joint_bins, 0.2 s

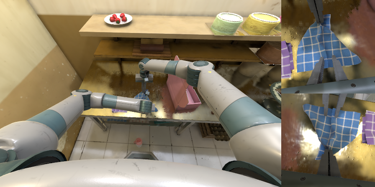R joints 74 5 -102 59 87 -73 54, 659 5 57, -10 1 -99, -2 100 1, 2. L joints 52 16 -96 108 -157 90 97, 517 -6 27, 45 1 -89, 2 -100 0, 26. Torso joints 867. Base. Head 3 54. Camera 130 4 761, 58 3 -81, 5 -100 0

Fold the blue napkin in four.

128 128 128 128 128 128 128 0 127 128 127 125 126 125 128 53 128 128 128 128 128 128
